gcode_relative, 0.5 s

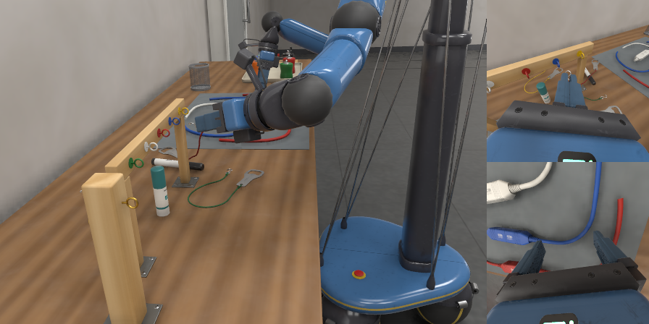R 455 -4 51, 15 27 -95, 29 -93 -22, 94. L 389 734 166, 88 -36 -31, -43 -88 -19, 4. Base. Camera 117 1437 409, 25 -88 -40, -97 -26 -5

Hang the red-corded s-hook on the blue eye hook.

T2 G91 G1 X17.3 Y-2.4 Z4.4 A0.0 B0.0 C0.0 S0.0
